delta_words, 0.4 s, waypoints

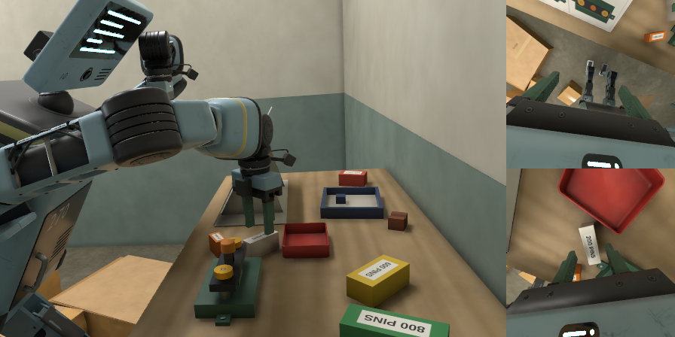R -12 335 846, 0 100 0, 64 0 -77, 53. L -239 138 1070, 0 100 0, 3 0 -100, 110. Base. Camera 1261, -2 24 97, 100 8 0

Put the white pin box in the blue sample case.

R right 1 down 27 near 1 tipaway 0 L right 0
